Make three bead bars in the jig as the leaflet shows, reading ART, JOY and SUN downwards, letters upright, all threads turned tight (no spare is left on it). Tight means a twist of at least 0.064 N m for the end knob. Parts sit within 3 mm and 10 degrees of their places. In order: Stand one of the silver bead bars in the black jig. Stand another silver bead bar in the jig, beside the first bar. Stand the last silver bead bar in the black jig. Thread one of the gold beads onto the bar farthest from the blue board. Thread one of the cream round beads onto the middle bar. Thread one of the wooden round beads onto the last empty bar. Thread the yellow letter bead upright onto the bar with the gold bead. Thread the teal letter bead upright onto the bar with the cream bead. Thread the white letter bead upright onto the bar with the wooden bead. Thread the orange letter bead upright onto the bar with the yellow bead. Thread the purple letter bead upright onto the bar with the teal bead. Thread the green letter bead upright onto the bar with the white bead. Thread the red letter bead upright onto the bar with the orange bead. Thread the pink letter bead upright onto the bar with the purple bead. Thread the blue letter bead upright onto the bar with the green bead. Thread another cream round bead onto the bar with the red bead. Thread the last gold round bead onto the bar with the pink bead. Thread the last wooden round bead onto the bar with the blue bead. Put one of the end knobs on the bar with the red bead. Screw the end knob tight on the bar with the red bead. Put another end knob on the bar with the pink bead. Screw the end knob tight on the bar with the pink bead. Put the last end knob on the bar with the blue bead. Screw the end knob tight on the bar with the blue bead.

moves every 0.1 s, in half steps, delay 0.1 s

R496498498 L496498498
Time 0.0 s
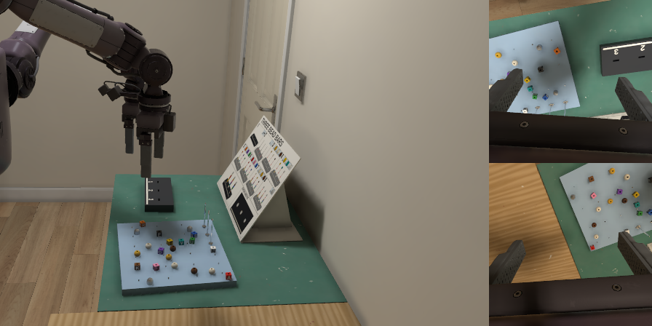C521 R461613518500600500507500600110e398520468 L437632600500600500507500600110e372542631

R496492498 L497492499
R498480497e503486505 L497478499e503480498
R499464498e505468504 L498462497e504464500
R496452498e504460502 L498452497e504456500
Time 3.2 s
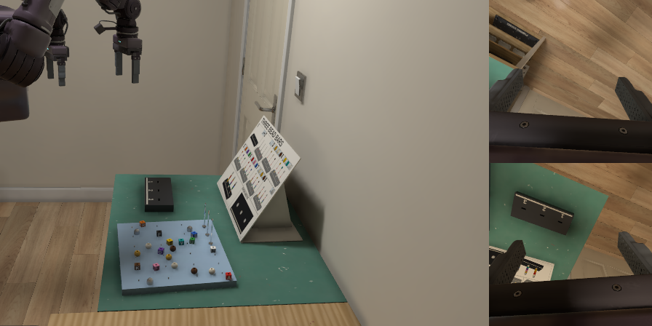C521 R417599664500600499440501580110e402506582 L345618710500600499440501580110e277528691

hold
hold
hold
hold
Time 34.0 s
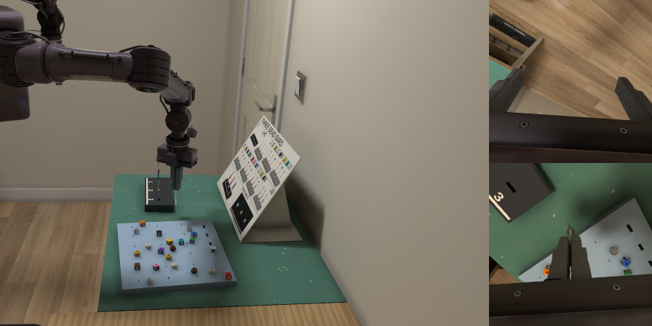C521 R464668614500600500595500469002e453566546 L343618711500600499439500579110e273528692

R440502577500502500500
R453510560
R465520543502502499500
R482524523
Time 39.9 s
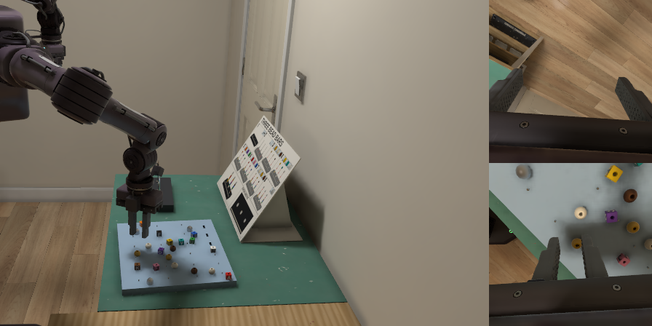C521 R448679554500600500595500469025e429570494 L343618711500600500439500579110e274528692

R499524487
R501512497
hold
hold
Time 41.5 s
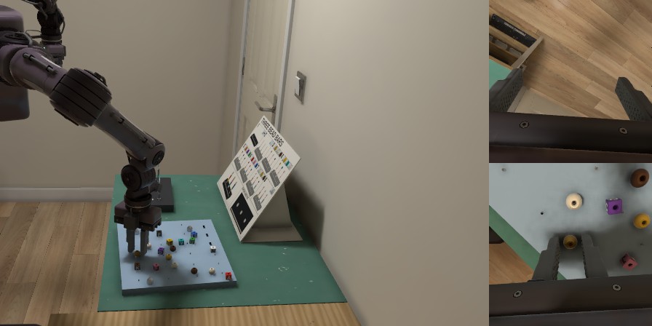C521 R448688550500600500595500469025e429571495 L343618711500600499439500579110e274528692

hold
hold
R499500498500500500475
hold
hold
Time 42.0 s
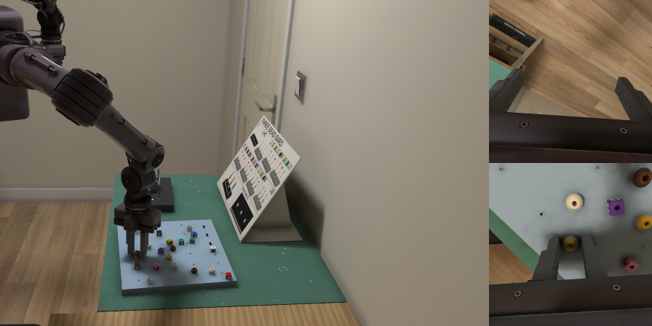C521 R448689550500600500595500469025e430571496 L343618711500600499439500579110e274528692

hold
hold
hold
R498494501
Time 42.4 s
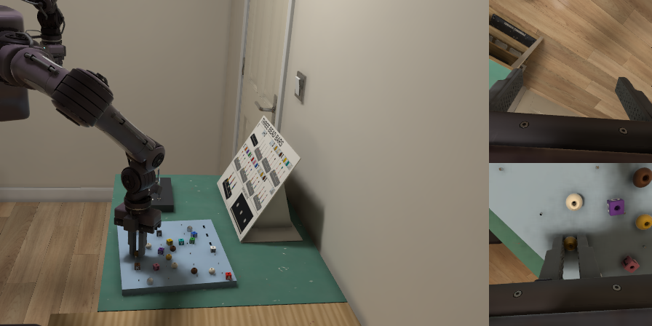C521 R448689550500600500595500469015e430571496 L343618711500600499439500579110e274528692

R498476504
R498458513
R494452544
R492456578
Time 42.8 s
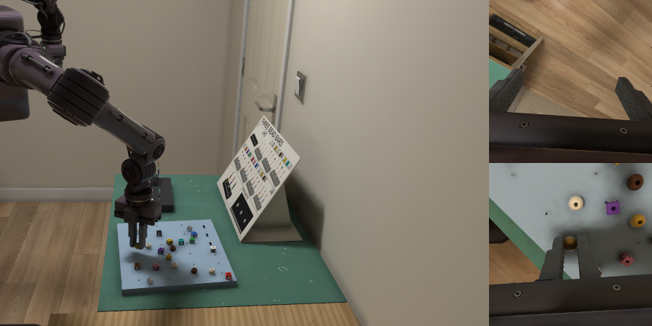C521 R448683552500600500595500468015e429571494 L343618711500600500439500579110e274528692

R494462600
R493468610
R492472611
R490472610
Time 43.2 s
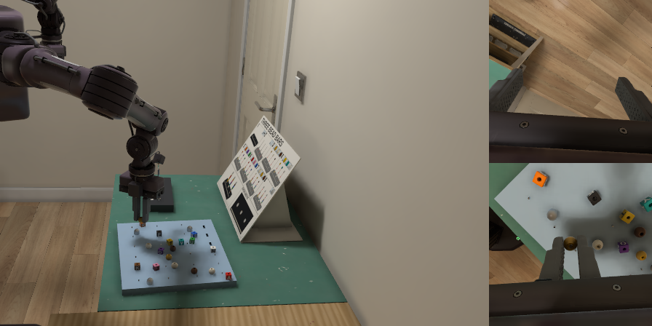C521 R446675575500600499595500469015e440571507 L343618711500600499439500579110e274528692

R492470609
R492470611
R494472612
R496472611
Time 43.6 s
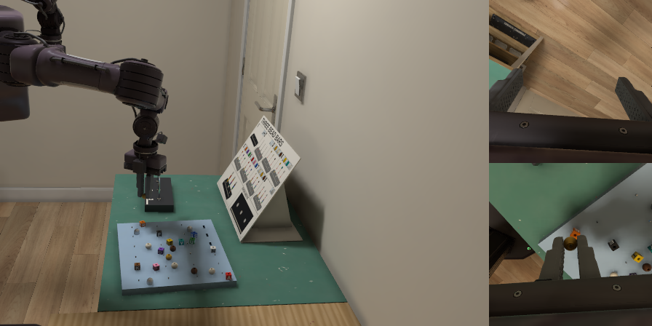C521 R444669600500600500595500469015e451571530 L343618711500600500439500579110e273528692

R496472611502500499500
R496474611e506480612
R498476610e493464617
R500476610e483458617
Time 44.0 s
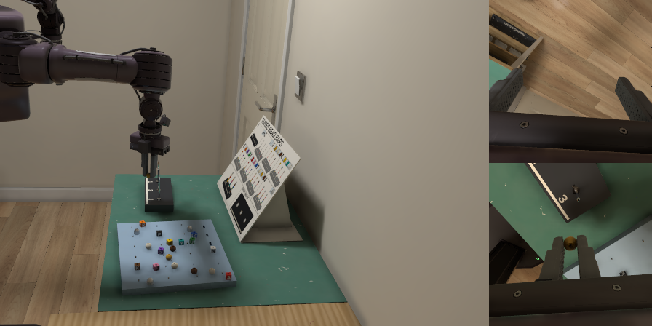C521 R443663625500600500595500469015e453569554 L343618711500600499439500579110e273528692

R500478610
R502478609
R502482602e456484603
R505488591e452486593
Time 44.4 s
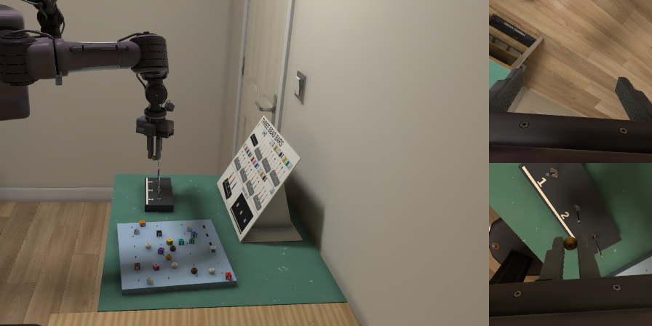C521 R443659650500600500595500468015e448563579 L343618711500600499439500579110e273528692

R504498575502502499500e454506578
R502512556
R502520529
R503520508
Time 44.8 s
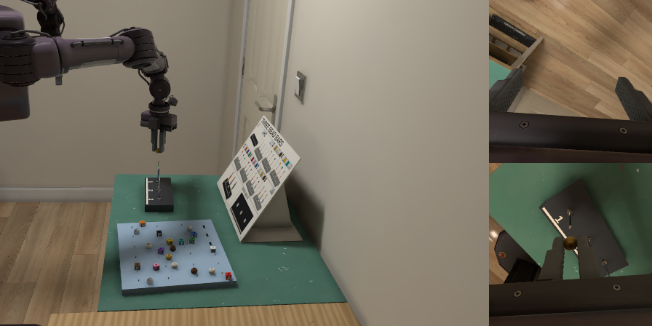C521 R444660666500600500595500468015e438563596 L343618711500600499439500579110e273528692

R501512497
hold
hold
hold
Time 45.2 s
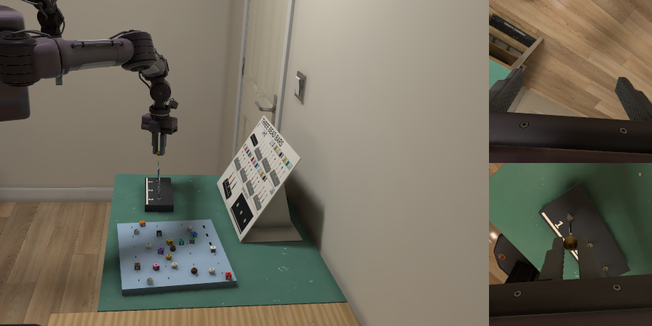C521 R444662667500600500595500468015e436565597 L343618711500600499439500579110e273528692

hold
hold
hold
R500500493
hold
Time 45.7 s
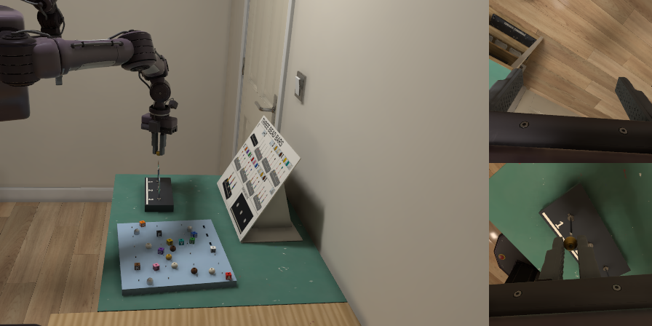C521 R444662667500600500595500468015e436565597 L343618711500600499439501579110e273528692

hold
hold
R499512498
R499526498
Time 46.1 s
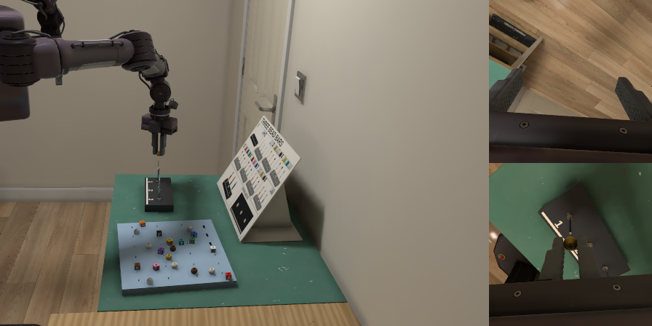C521 R444662666500600500595500468015e437565597 L343618711500600499439500579110e273528692

R499526498
R501522497
R500536496
R500552496
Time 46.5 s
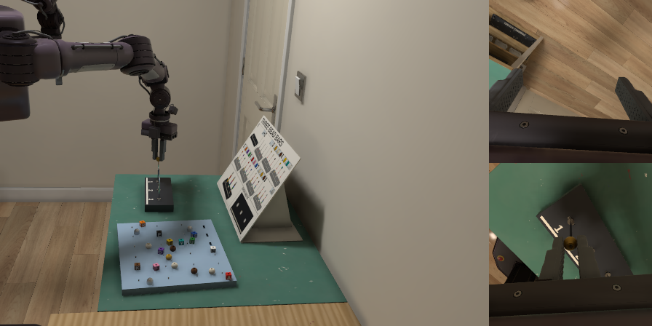C521 R444668667500600500595500468015e436568598 L343618711500600499439500579110e273528692

R500560496
R499560498
R498550497
R498532497
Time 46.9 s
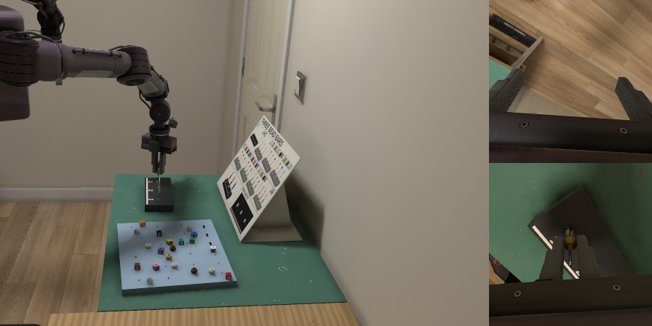C521 R444681667500600500595500468015e433577601 L343618711500600499439500579110e273528692

R500514496
hold
hold
hold
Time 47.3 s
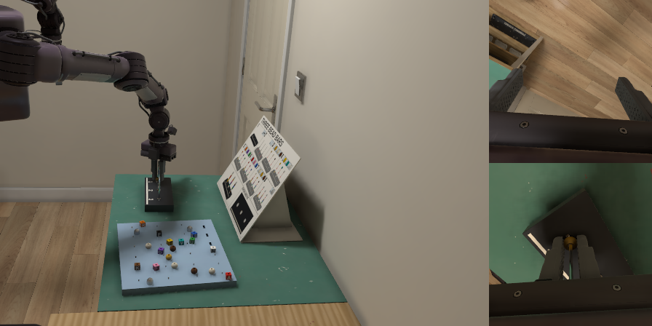C521 R444686667500600500595500468015e431580602 L343618711500600499439500579110e273528692

R501498497500500500510
hold
hold
hold
hold
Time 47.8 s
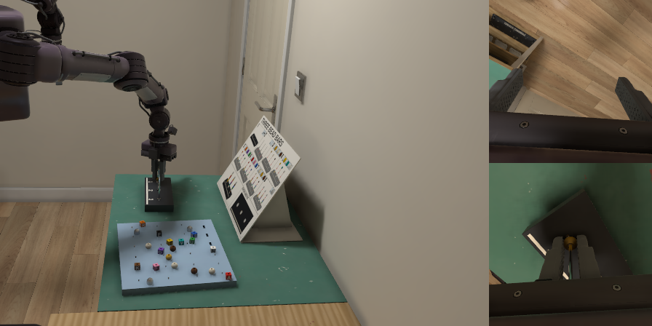C521 R444686667500600500595500468015e431580602 L343618711500600499439500579110e273528692

hold
R498494497
R498476497
R500452496
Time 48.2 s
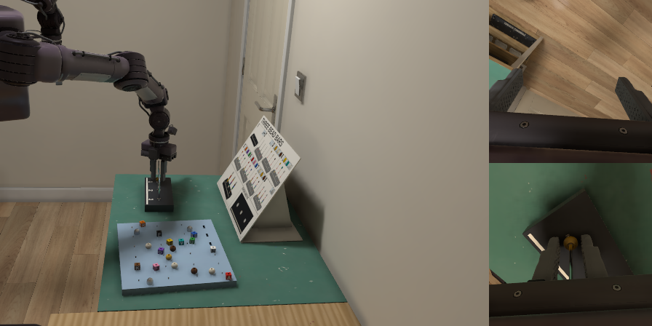C521 R444685667500600500595500468025e431580602 L343618711500600499439500579110e273528692

R500428496
R500412493
R501418483
R502436466
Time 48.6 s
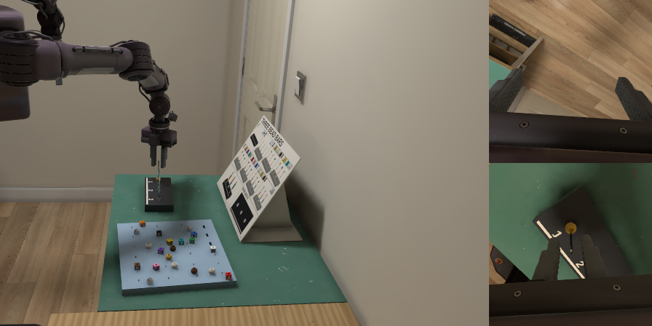C521 R444671667500600500595500468025e436570598 L343618711500600499439500579110e273528692

R508460434
R514478402
R515492387
R513500384e537486401
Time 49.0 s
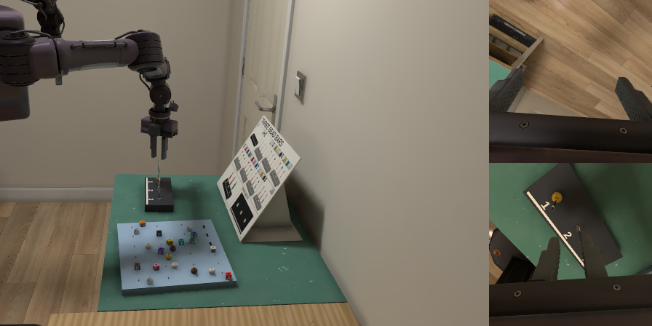C521 R446661653501600500595499468025e445563584 L343618712500600499439501579110e273528692

R510508383e529492402
R508510384e520494403
R508518384
R506522385
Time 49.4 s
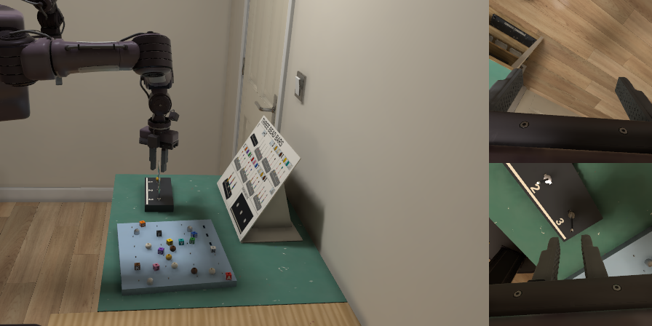C521 R449662628500600500595500468025e452560561 L343618711500600499439501579110e273528692

R505524384
R505526386
R503526387
R503528387e474526398
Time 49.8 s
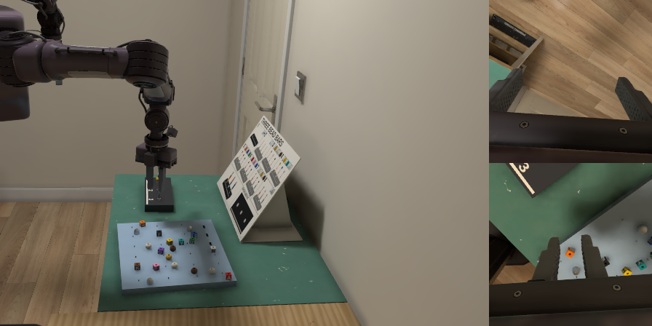C521 R451668603500600500595500468025e452562538 L343618711500600499439501579110e273528692

R503528387e465534395
R503528387e453526402
R503528395e452518415
R504528408
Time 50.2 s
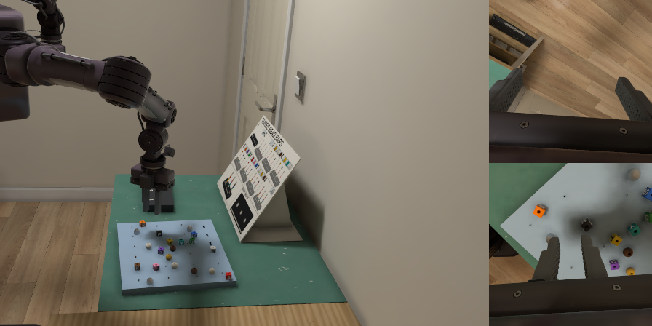C521 R452674578500600500595500468025e444568514 L343618711500600499439501579110e273528692

R502532428
R502534450
R501530471
R500522488
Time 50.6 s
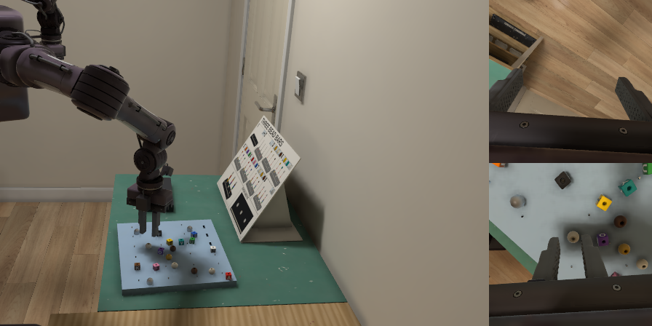C521 R454681562500600500595500468025e436570502 L343618711500600500439500579110e274528692

R498510497
hold
R497498499
hold
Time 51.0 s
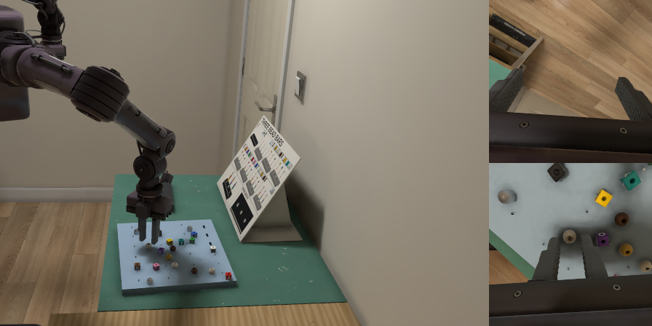C521 R454684560500600500595500468025e436571502 L343618711500600499439500579110e274528692

hold
hold
R499498503
hold
R498500501
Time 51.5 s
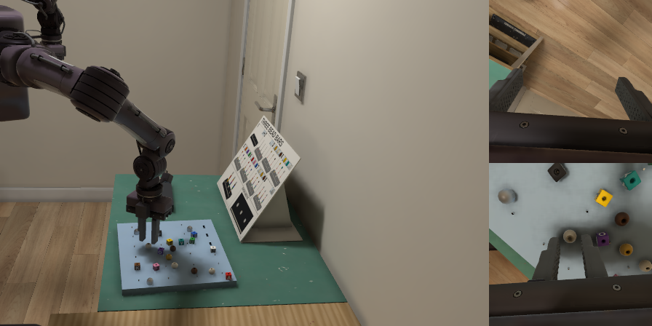C521 R454684560500600500595500468025e437571503 L343618711500600499439500579110e274528692

hold
hold
hold
R497508499
R497516499
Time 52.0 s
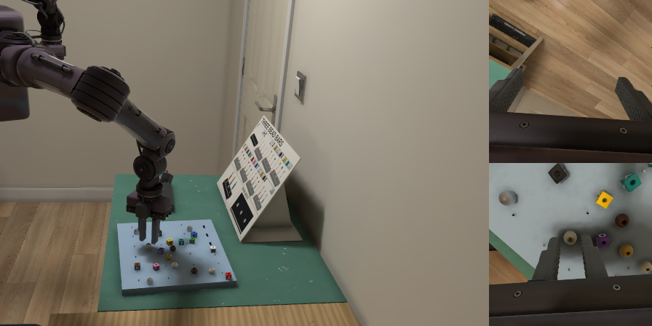C521 R454685561500600500595500468025e437571503 L343618711500600499439500579110e274528692

R499518498
R500516500
hold
R497502499
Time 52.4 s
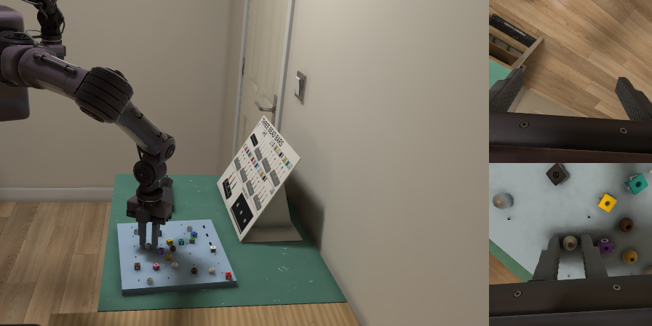C521 R454688561500600500595500468025e438572505 L343618711500600499439500579110e274528692

hold
hold
R499498498500500500475
hold
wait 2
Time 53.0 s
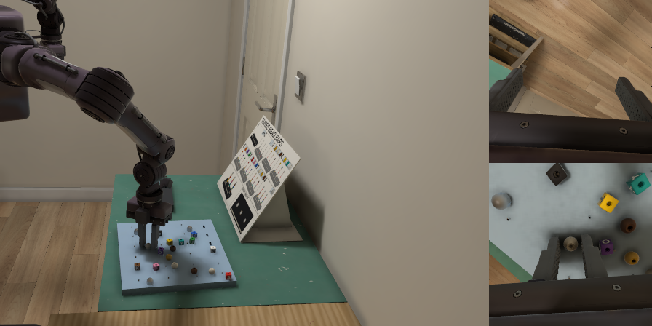C521 R454689561500600500595500468025e438572505 L343618711500600499439500579110e273528692

hold
hold
R497496499
R497478502
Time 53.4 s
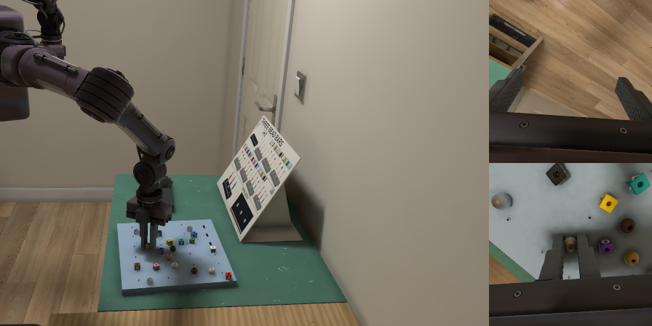C521 R454689561500600500595500468015e438572505 L343618711500600499439500579110e273528692

R497458511
R495450541
R492452574
R490458598
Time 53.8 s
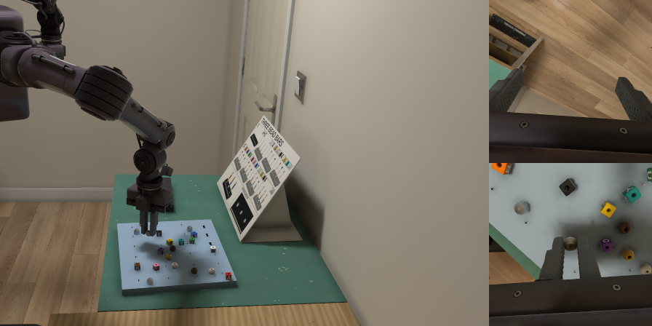C521 R453680567500600500595500468015e438570505 L343618711500600500439500579110e274528692

R489464608
R489466611500502500500
R488466609
R488464606
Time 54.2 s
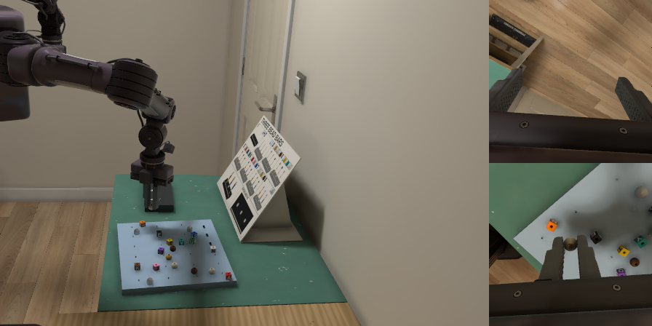C521 R451672591500600500594500467015e448569522 L343618711500600499439500579110e274528692

R490464605
R491466607
R492466609
R495468609e499482609
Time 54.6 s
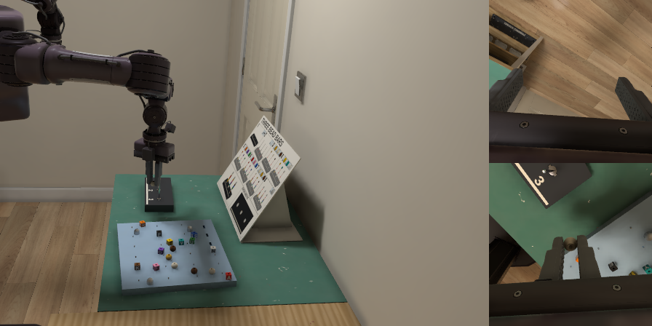C521 R448665615500600500594500467015e453568544 L343618711500600500439500579110e273528692

R497470608e490470612
R497474601e481466609
R497480589e475470596
R499494571
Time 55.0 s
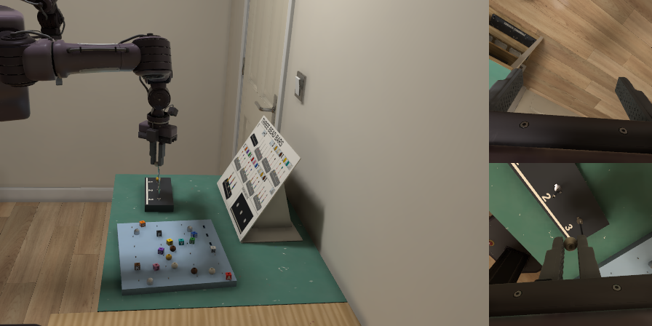C521 R447659639500600500594500467015e451562568 L343618711500600499439500579110e273528692

R501508554
R501520528
R503520508
R501512497
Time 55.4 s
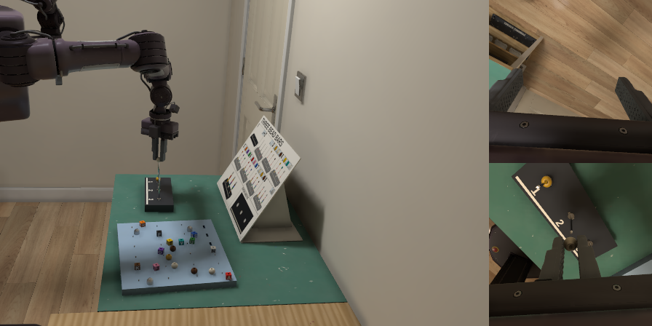C521 R447661649500600500594500467015e447562581 L343618711500600499439500579110e273528692

hold
hold
R499498498500502500500
hold
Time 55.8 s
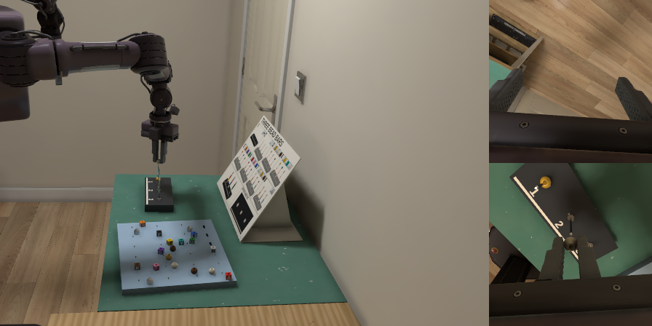C521 R447662649500600500594500467015e447563581 L343618711500600499439500579110e273528692

hold
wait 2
R500498496
R499498494
hold
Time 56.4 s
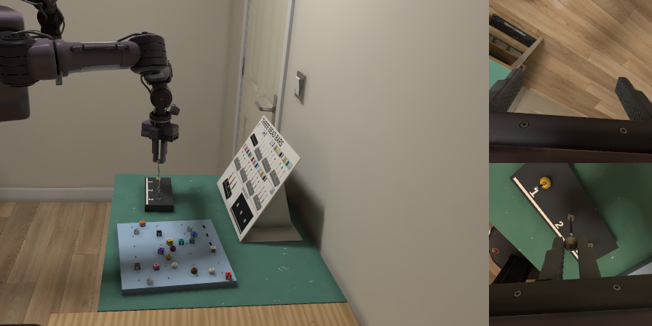C521 R447662649500600500594500466015e447563581 L343618711500600499439500579110e273528692

hold
hold
R501512497
R501526497
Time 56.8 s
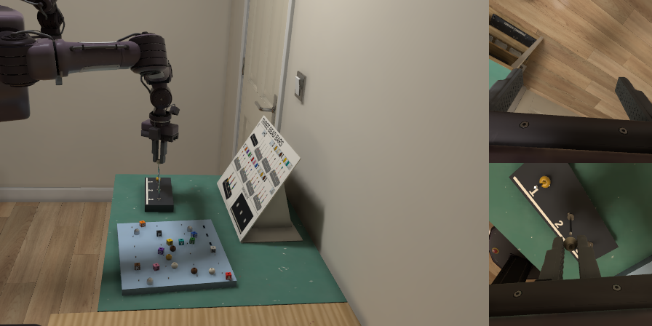C521 R447662649500600500594500466015e447563581 L343618711500600499439500579110e273528692

R501528497
R499524498
R499536498
R501552497
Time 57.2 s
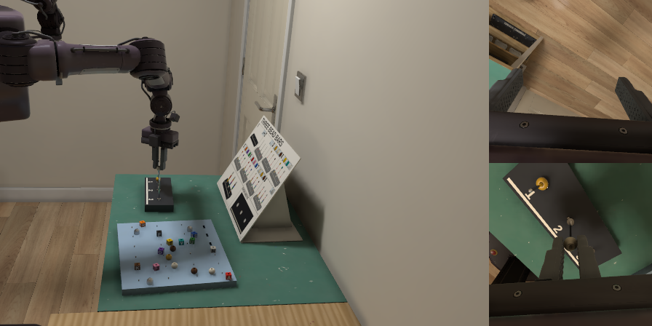C521 R447669649500600500594500466015e446567582 L343618711500600499439500579110e273528692

R500562496
R498560497
R498548497
R501532497
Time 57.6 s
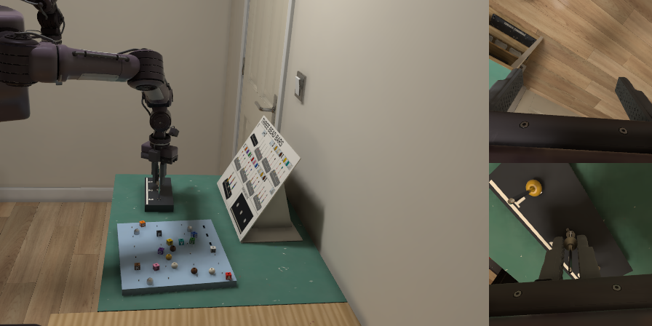C521 R447682649500600500594500466015e445574585 L343618711500600499439500579110e273528692

R499516498
hold
hold
R500500496500500500510
hold
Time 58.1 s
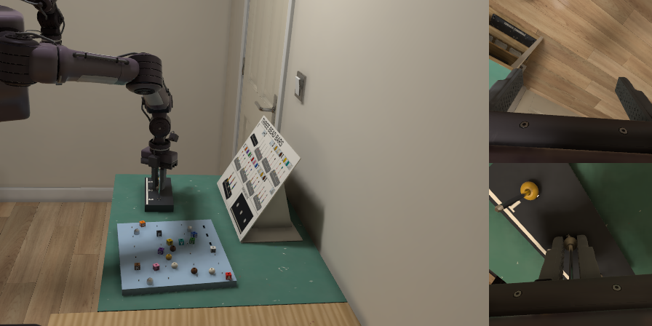C521 R447686649500600500594500466015e444577586 L343618711500600499439500579110e273528692

hold
hold
R499494498
R499474498
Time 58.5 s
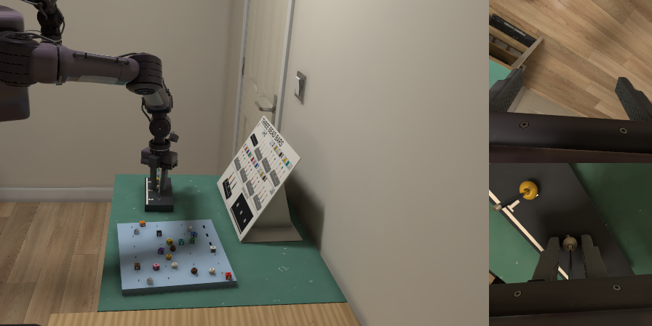C521 R447686649500600500594500466025e444577586 L343618711500600499439500579110e273528692

R499450498
R499428498
R500414493
R502418485
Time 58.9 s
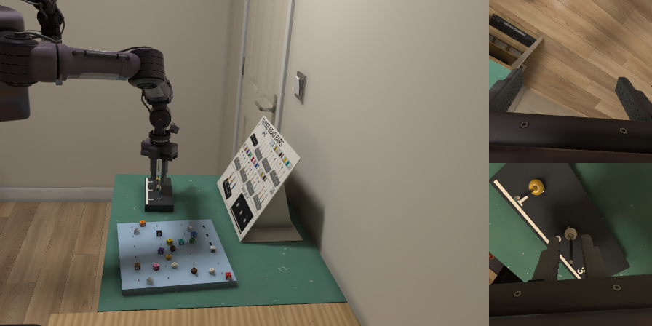C521 R447676649500600500594500466025e445571583 L343618711500600499439500579110e273528692

R503436467
R505462436e518470446
R512484405
R517500391
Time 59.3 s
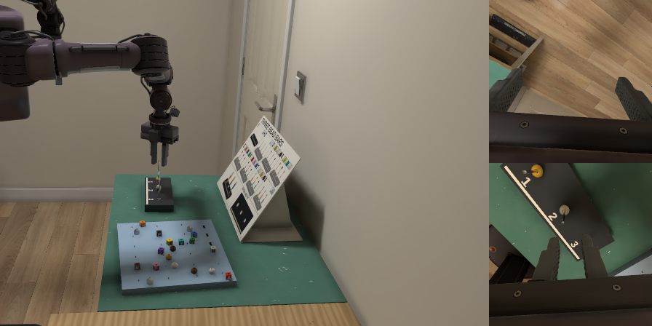C521 R448662642500600500594500466025e449563574 L343618712500600499439501579110e273528692

R518508385
R522514385
R525520388
R527524392
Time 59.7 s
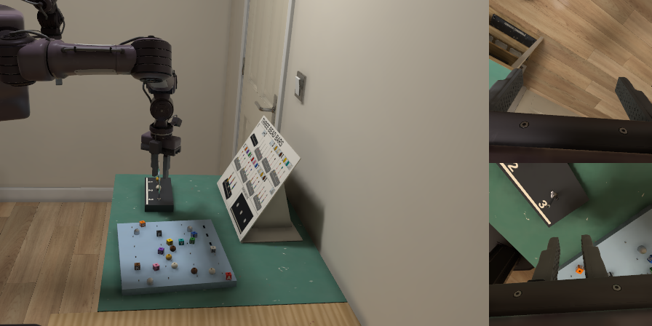C521 R453663617500600500594500466025e453562550 L343618711500600499439500579110e273528692

R529528392
R528530390500502500500
R528528390
R531526391500502500500
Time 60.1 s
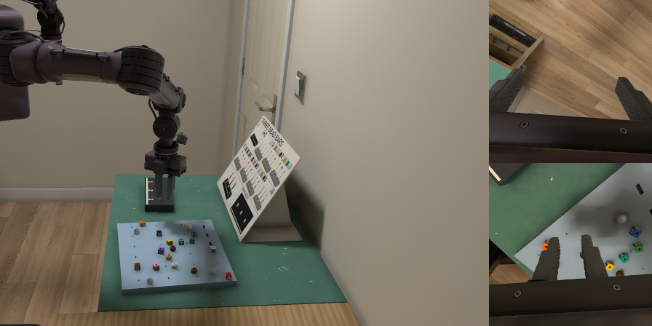C521 R460670594500600500594500465025e450564529 L343618711500600499439501579110e273528692

R531526394
R528526400e467520436
R524526410500502500500e467522447
R518530430
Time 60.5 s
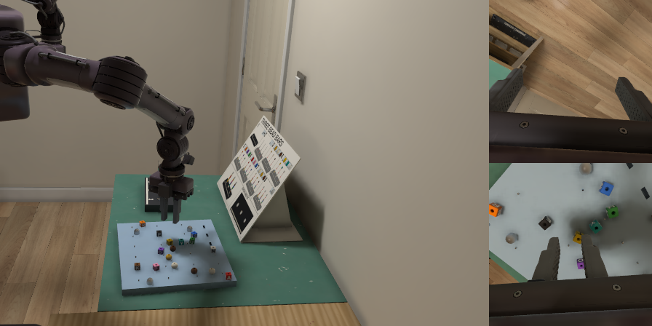C521 R467676571500600500594500465025e443568512 L343618711500600499439500579110e273528692

R513534452
R506530472
R503522489
R499510498
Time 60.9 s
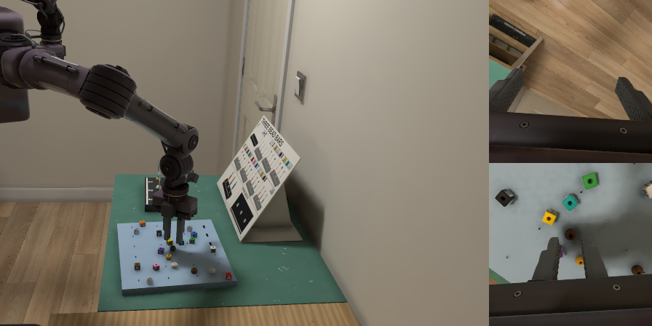C521 R470683559500600500593501464025e440570506 L343618711500600500439500579110e273529692

hold
hold
hold
hold
